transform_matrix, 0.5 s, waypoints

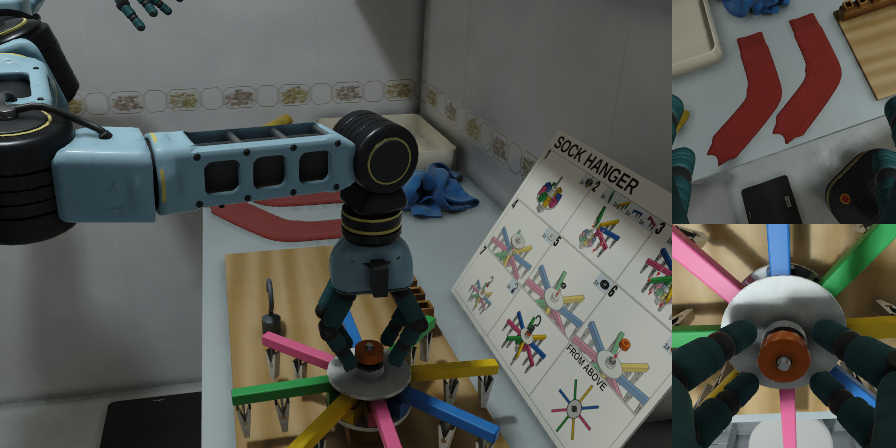R 306 -584 928, 0 0 -100, 90 -44 0, 31, tips 19 -23 131, 19 24 131, -19 24 131, -19 -24 131. L 386 182 1204, 55 -41 -73, -67 -73 -9, 112, tips 19 66 131, 19 -66 131, -19 -66 131, -19 66 131. Base. Camera -55 -1053 1339, 51 75 -41, 83 -56 0
right matrix: 0.442 0.897 0.004 0.306 0.897 -0.442 -0.002 -0.584 0.000 0.004 -1.000 0.928; gripper: 0.031; thumb: 0.019 -0.023 0.131; index: 0.019 0.024 0.131; middle: -0.019 0.024 0.131; ring: -0.019 -0.024 0.131
left matrix: 0.500 -0.673 0.545 0.386 -0.544 -0.734 -0.407 0.182 0.674 -0.093 -0.733 1.204; gripper: 0.112; thumb: 0.019 0.066 0.131; index: 0.019 -0.066 0.131; middle: -0.019 -0.066 0.131; ring: -0.019 0.066 0.131
base: 0.000 0.000 0.000

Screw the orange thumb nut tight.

right matrix: 0.555 0.832 0.001 0.306 0.832 -0.555 -0.001 -0.584 0.000 0.001 -1.000 0.928; gripper: 0.014; thumb: 0.019 -0.014 0.131; index: 0.019 0.015 0.131; middle: -0.019 0.017 0.131; ring: -0.019 -0.017 0.131
left matrix: 0.499 -0.673 0.546 0.386 -0.544 -0.734 -0.407 0.182 0.675 -0.094 -0.732 1.204
